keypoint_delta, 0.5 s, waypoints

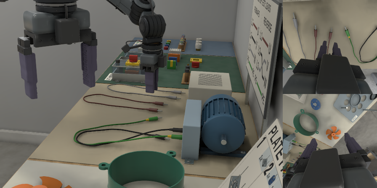R -132 210 609, 0 100 0, -81 0 -58, 94. L 41 427 1209, 1 100 -1, -37 0 -93, 23. Base. Camera 513, 0 35 94, 100 -1 0

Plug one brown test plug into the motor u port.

R500500500 L502573498502500501501499501 B500500500
